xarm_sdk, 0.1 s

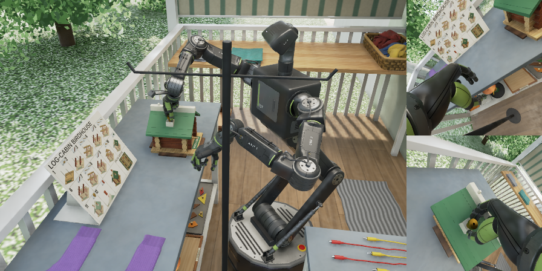R 488 -227 195, -1 0 -100, -6 -100 0, 31, tips 14 24 124, 24 70 125, 6 70 125, -10 40 61, -22 40 55. L 463 133 131, 3 3 -100, -84 54 -1, 37, tips 15 -21 124, 24 -73 125, 7 -73 125, -10 -40 66, -21 -39 60. Base. Camera 881 1114 942, -33 -78 -53, -92 40 -3
right.set_servo_cartesian([488.2, -227.0, 195.5, -179.8, 0.5, -3.7])
right.set_gripper_position(279)
right.move_thumb(14.3, 23.7, 124.0)
right.move_index(24.0, 70.3, 125.4)
right.move_middle(6.3, 70.0, 125.5)
right.move_ring(-10.2, 40.2, 61.3)
right.move_little(-21.6, 39.7, 55.3)
left.set_servo_cartesian([463.2, 132.9, 130.6, -179.6, 2.1, -123.0])
left.set_gripper_position(329)
left.move_thumb(15.4, -21.1, 123.9)
left.move_index(23.8, -73.1, 125.2)
left.move_middle(6.5, -73.3, 125.0)
left.move_ring(-10.2, -40.4, 66.2)
left.move_little(-21.2, -38.8, 59.6)
base.move(0.0, 0.0, 0.0)

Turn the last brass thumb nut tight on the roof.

right.set_servo_cartesian([489.4, -226.0, 200.5, -179.2, 0.2, 17.3])
right.set_gripper_position(280)
right.move_thumb(14.5, 23.5, 124.0)
right.move_index(24.0, 70.5, 125.3)
right.move_ring(-10.3, 40.2, 63.0)
right.move_little(-20.5, 38.6, 57.8)
left.set_servo_cartesian([462.9, 133.0, 130.8, -179.6, 2.2, -123.0])
left.set_gripper_position(328)
left.move_index(23.8, -73.3, 125.1)
left.move_ring(-10.3, -40.4, 65.4)
left.move_little(-20.8, -38.8, 59.6)
base.move(0.1, 0.1, 0.0)
